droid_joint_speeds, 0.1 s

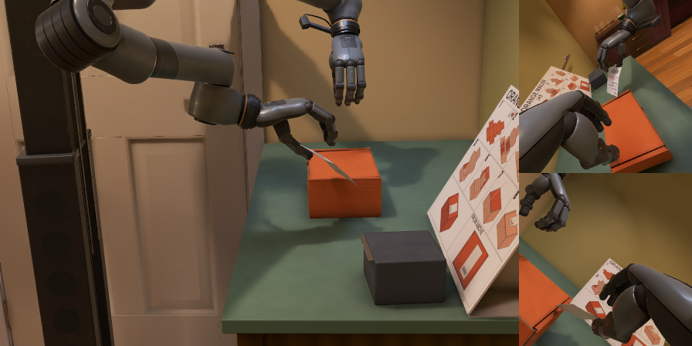R joints -10 59 -47 131 130 52 -86, 412 -170 176, 58 4 -81, 81 6 58, 31, tips 17 22 124, 26 69 125, 6 70 125, -15 69 121. L joints 45 54 -62 104 93 -52 -43, 500 84 211, -5 -1 -100, -4 100 -1, 33, tips 17 -22 124, 26 -72 125, 6 -71 125, -15 -72 121. Torso joints 860. Base. Camera 243 -1476 544, 4 95 -31, 100 -6 -4

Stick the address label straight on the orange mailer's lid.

[0.12, -0.37, -0.05, -0.02, 0.14, 0.34, -0.35, 0.67, -0.009, -0.011, 0.000, 0.000, 0.000, 0.000, 0.000, 0.000, 0.000, 0.000, 0.000, 0.000, 0.00, 0.01, 0.01, 0.00, 0.01, -0.01, -0.01, 0.65, 0.000, 0.000, 0.000, 0.000, 0.000, 0.000, 0.000, 0.000, 0.000, 0.000, 0.000, 0.000, 0.000, 0.000, 0.000, 0.00]
